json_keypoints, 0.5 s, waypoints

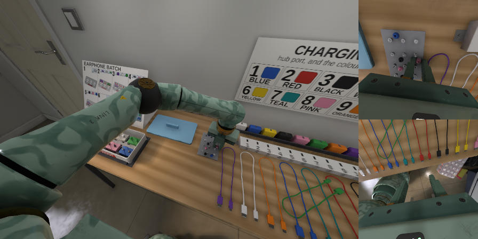R 304 -439 931, 1 0 -100, 0 -100 0, 56. L 548 -36 778, 0 0 -100, -19 -98 0, 18. Base. Camera 196 27 1257, 67 24 -70, 34 -94 0
{"right": {"points": [303.0, -439.1, 1050.9, 304.4, -401.4, 930.9, 304.4, -477.3, 931.0]}, "left": {"points": [548.3, -36.2, 898.3, 544.8, -54.6, 778.2, 552.2, -17.2, 778.4]}, "base": [0.0, 0.0, 0.000]}

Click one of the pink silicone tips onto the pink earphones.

{"left": {"points": [548.2, -36.2, 907.5, 545.8, -49.6, 787.5, 551.2, -23.0, 787.5]}}
